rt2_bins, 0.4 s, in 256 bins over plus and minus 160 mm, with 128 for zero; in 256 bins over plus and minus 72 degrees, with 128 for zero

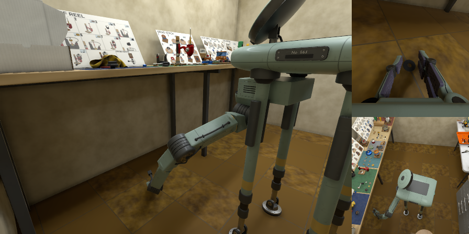R 682 288 31, 77 -36 -53, -27 -93 25, 38. Base. Camera -223 732 802, 78 -55 -30, -58 -81 -2

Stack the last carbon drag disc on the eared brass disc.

0 128 127 129 129 130 124 174 128 128 128
